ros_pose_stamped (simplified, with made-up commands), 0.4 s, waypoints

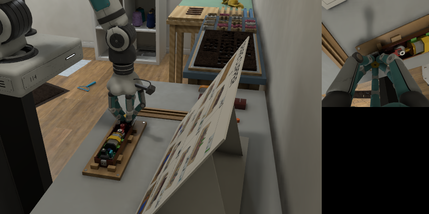R 400 57 855, 0 1 -100, -94 -34 0, 16, tips 0 -16 145, 15 -4 146, 9 12 146, -10 12 146, -15 -5 146. Base. Camera 788 -694 1364, -30 82 -50, 94 34 0
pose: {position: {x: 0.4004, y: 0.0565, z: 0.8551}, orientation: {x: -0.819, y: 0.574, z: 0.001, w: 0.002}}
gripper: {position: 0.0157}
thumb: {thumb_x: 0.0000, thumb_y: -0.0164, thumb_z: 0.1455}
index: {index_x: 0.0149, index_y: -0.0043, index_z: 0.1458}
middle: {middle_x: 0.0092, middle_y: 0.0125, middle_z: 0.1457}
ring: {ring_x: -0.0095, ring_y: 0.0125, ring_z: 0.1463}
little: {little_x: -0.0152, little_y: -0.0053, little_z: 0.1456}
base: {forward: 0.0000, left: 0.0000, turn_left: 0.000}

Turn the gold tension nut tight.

pose: {position: {x: 0.4004, y: 0.0570, z: 0.8550}, orientation: {x: -0.830, y: 0.558, z: 0.002, w: 0.001}}
gripper: {position: 0.0158}
thumb: {thumb_x: 0.0000, thumb_y: -0.0174, thumb_z: 0.1454}
index: {index_x: 0.0155, index_y: -0.0041, index_z: 0.1457}
middle: {middle_x: 0.0092, middle_y: 0.0131, middle_z: 0.1454}
ring: {ring_x: -0.0104, ring_y: 0.0125, ring_z: 0.1462}
little: {little_x: -0.0158, little_y: -0.0058, little_z: 0.1457}
base: {forward: 0.0002, left: 0.0004, turn_left: 0.000}
